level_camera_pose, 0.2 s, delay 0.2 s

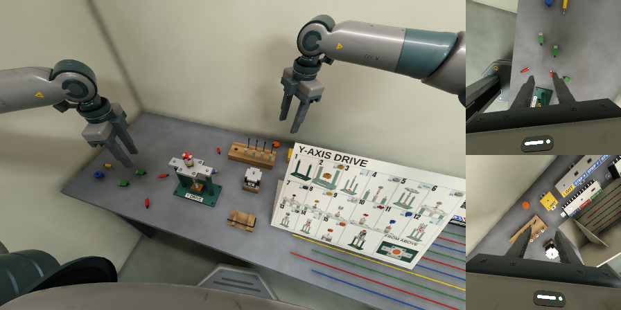R 194 390 470, 0 100 0, 36 0 -93, 61. L -337 444 360, 1 100 -1, -7 1 100, 46. Base. Head 9 50. Camera 1397, 0 77 64, 100 0 0
R548598367500600500536500407061 L416611340501600499493501600046 B500500500 E500500

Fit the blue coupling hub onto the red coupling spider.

R548597368 L387623344500600500471500596046 E500499
